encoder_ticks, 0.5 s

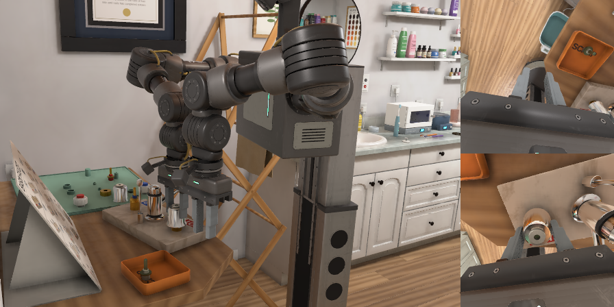R joints 96 -13 -110 100 -68 3 -4, 388 66 87, 0 0 -100, 43 -90 0, 47. L joints 118 57 -126 129 -72 5 3, 402 375 164, 0 0 -100, 43 -90 0, 28. Torso joints 784. Base. Camera 663 1221 550, -34 -91 -24, -94 34 3
3143,1903,798,3180,1272,2077,2006,47,3392,2694,616,3513,1233,2100,2085,28,784,0,0,2048

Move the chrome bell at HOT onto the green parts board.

3276,1955,856,3263,1269,2185,2043,37,3393,2693,617,3514,1233,2100,2087,28,784,0,0,2048
